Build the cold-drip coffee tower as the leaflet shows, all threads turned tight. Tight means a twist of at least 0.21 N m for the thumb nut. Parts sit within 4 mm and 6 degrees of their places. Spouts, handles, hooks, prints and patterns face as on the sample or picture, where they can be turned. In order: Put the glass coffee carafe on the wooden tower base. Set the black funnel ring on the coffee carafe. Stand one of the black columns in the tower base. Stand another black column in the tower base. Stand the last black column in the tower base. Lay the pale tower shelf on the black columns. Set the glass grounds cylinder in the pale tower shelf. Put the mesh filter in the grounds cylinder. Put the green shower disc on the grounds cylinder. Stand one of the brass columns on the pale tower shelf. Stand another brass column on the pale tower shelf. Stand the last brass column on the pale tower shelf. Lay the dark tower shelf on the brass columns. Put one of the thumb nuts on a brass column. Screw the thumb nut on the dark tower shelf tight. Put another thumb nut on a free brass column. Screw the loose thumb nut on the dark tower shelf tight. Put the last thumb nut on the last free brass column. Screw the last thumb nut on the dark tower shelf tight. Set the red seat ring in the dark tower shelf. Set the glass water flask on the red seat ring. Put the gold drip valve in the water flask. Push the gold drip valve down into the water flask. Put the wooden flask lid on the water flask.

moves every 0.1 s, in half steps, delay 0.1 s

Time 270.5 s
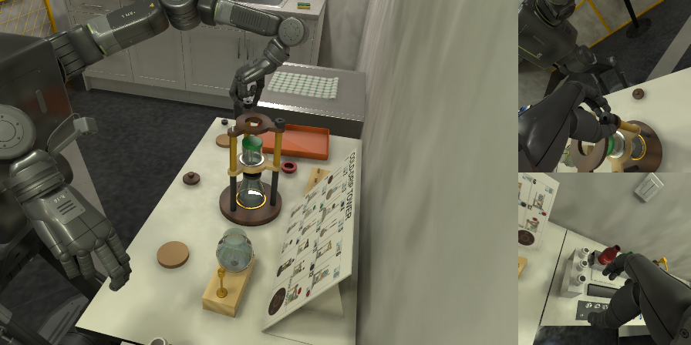C537 R448615338500600500584500445070t516505624i521590625m504589625r490540566l479539560e380593294 L500619485499600499600501509021t517469626i522434624m503433623r490460566l478461559e454564508

hold
hold
L498498499t499497499i500502499m500502499
L496500499t500499500i500501500m500501500
L496500499500498500500t500501500i500499500m500499500
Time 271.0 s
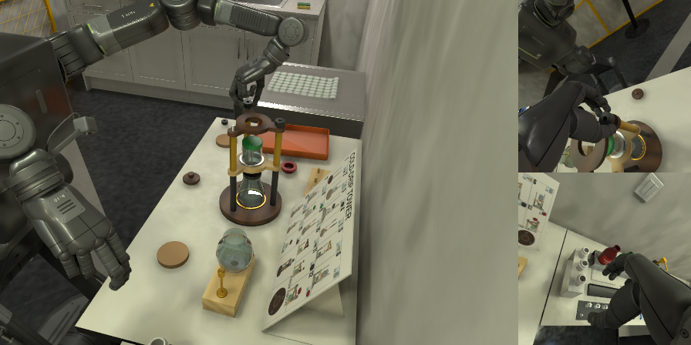C537 R448615338500600500584500445070t516505624i521590625m504589625r490540566l479539560e380593294 L500619485500600500600500509022t516470626i523434624m503433623r490460566l478461559e454563508

L494500498t500502500i500498500m500498500
Lt500502500i500497500m500497500
L494500498500494500500t500502499i500497500m500497500
L496500499500470500500t499508499i500493501m501493501e497520525
L496498499500442500500t498510498e491532548
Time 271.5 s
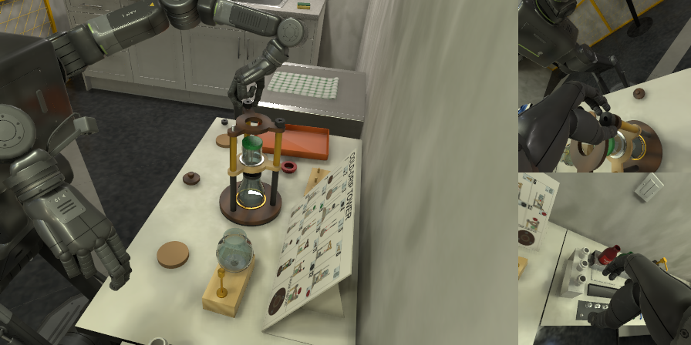C537 R448615338500600500584500445070t516505624i521590625m504589625r490540566l479539560e380593294 L499620484500600500598500518031t517474626i523429624m504428624r490460566l478461559e454565510

L497498503500416500500t498507498i501496501m502496501
L499498504500400500500t499501499i501500500m502500501e464524580
L497498503500392500500t500498500i501502500m502502501
L497498503500390500500i500504500m501504500e439526597
L497494501498392499500t500498500m500503500
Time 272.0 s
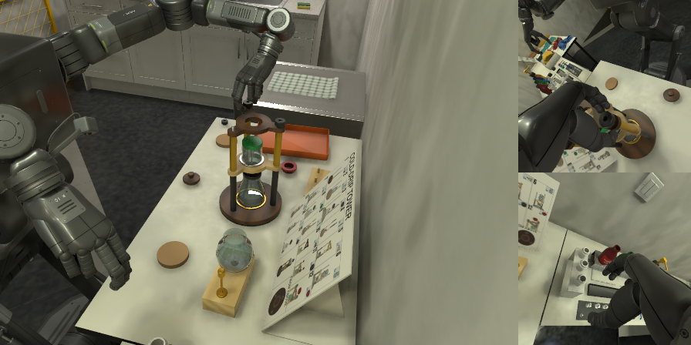C537 R448615339500600500584500445070t516505624i521590625m504589625r490540566l479539560e380593294 L499620485499600501549500587038t515479625i524427625m506426625r490460566l478461559e444571531

L498496499498390499500
L496496499501392498500
L496498499501392498500e426506562
L497498497499398497500
L497498497498408499500
